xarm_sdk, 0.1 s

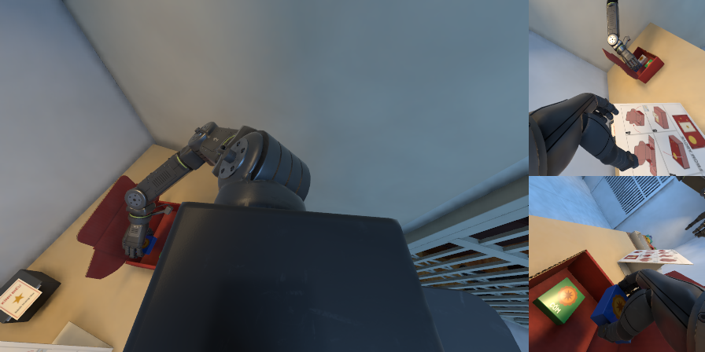R 496 -207 886, 20 7 -98, 4 100 8, 53, tips 13 6 104, 18 71 105, 3 71 105, -11 72 102, -24 67 92. L 602 200 1122, 24 2 -97, -7 100 1, 67, tips 13 1 104, 18 -79 105, 3 -79 105, -11 -80 102, -23 -79 90. Base. Head -85 55. Camera 62 -72 1562, 5 -57 -82, -100 -9 0
right.set_servo_cartesian([495.9, -207.2, 885.8, 175.6, 11.6, 176.7])
right.set_gripper_position(558)
right.move_thumb(13.0, 5.7, 104.2)
right.move_index(18.3, 71.1, 105.2)
right.move_middle(3.4, 71.4, 105.1)
right.move_ring(-10.7, 71.5, 101.8)
right.move_little(-23.9, 67.4, 91.6)
left.set_servo_cartesian([602.1, 200.3, 1121.7, 179.6, 14.1, -176.4])
left.set_gripper_position(708)
left.move_thumb(12.6, 0.6, 104.3)
left.move_index(17.8, -79.0, 105.2)
left.move_middle(2.9, -79.2, 105.3)
left.move_ring(-10.7, -79.8, 102.3)
left.move_little(-22.7, -78.5, 90.1)
base.move(0.0, 0.0, 0.0)
head.move(-84.9, 54.9)

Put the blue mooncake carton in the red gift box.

right.set_servo_cartesian([500.1, -207.2, 836.0, 175.9, 12.1, 176.6])
right.set_gripper_position(405)
right.move_thumb(13.1, 27.9, 101.2)
right.move_index(17.8, 59.7, 104.4)
right.move_middle(3.1, 63.8, 104.0)
right.move_ring(-10.7, 68.0, 102.1)
right.move_little(-24.0, 67.6, 91.6)
left.set_servo_cartesian([601.6, 200.5, 1122.0, 179.6, 14.0, -176.4])
left.set_gripper_position(715)
left.move_thumb(12.5, 0.6, 104.3)
left.move_index(17.8, -79.3, 105.1)
left.move_middle(2.9, -79.4, 105.3)
left.move_ring(-10.7, -79.3, 102.2)
left.move_little(-22.4, -78.2, 90.1)
